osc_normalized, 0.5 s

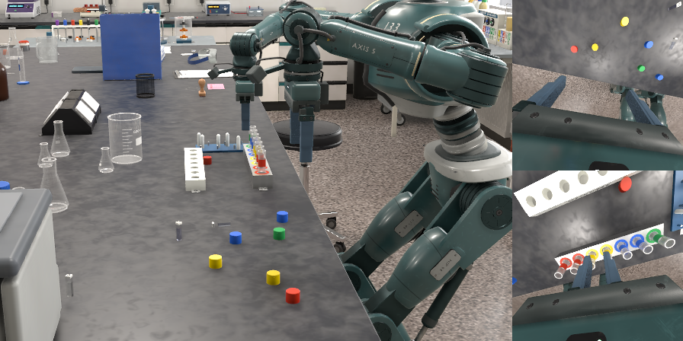R 426 -204 134, -1 0 -100, -10 -99 0, 22. L 387 458 253, 0 -1 -100, -1 -100 1, 110. Base. Camera 600 1770 613, -10 -95 -29, -99 10 0

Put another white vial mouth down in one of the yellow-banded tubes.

[0.288, -0.646, -0.137, -0.012, -0.005, -0.284, 0.60, 0.000, 0.000, 0.000, 0.000, 0.000, 0.000, -1.00, 0.000, 0.000, 0.000]
